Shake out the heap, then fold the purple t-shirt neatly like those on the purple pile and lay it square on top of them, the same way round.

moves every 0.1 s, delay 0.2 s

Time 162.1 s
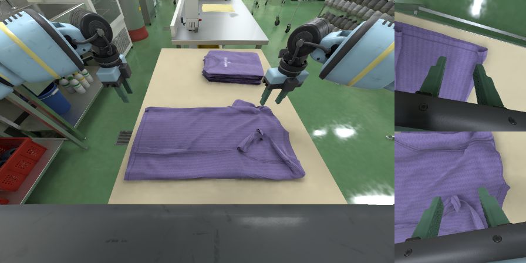C555 R570594346501600501599499513059e616540284 L434590353500600500498500600040e390541290 E500555

R495514471499490501500
R496514471500489500500
R496515471500489500500
R496515471499490500500
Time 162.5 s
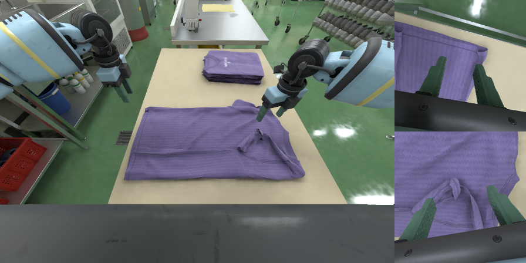C555 R568600333500600500596500529075e622543278 L434590353500600500498500600040e390541290 E500555

R495515471499490500500e509503490
R495515471500489500500e507502491
R495514471500489500500
R496514473500490501500
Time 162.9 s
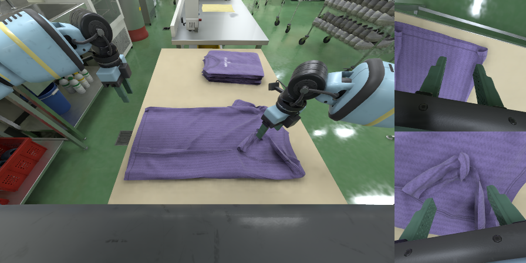C555 R566607320500600500590500544075e627546273 L434590353500600500498500600040e390541290 E500555

R497514483
R498514495499498500500
R498514501
R498513502500500500500
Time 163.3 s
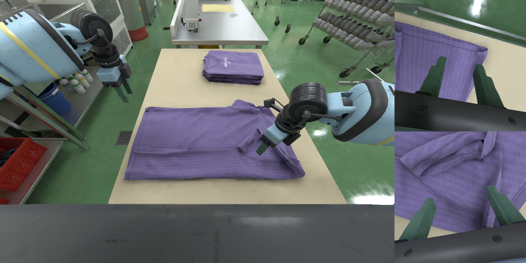C555 R564613310500600501583500555075e629548270 L434590353500600500498500600040e390541290 E500555

R498513502
R498512503
R496508507
R492503511
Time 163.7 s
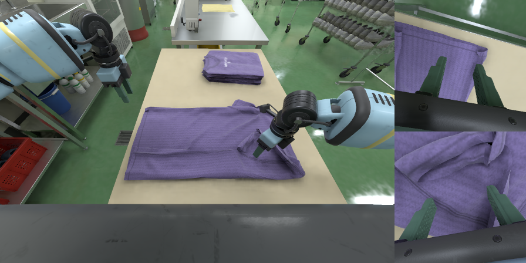C555 R563619310500600500583500556075e628551271 L434590353500600500498500600040e390541290 E500555

R490500513
R491500514
R491500514
R491500514
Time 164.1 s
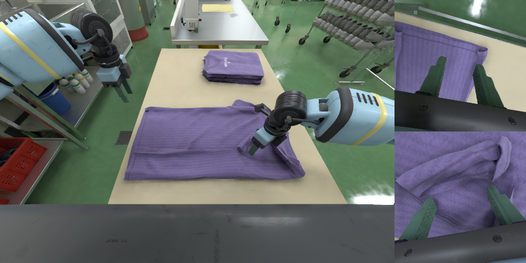C555 R560621314500600500583500556075e625552275 L434590353500600500498500600040e390541290 E500555

R491500514e490496511
R491500513e489497511
R491500513
R490500513
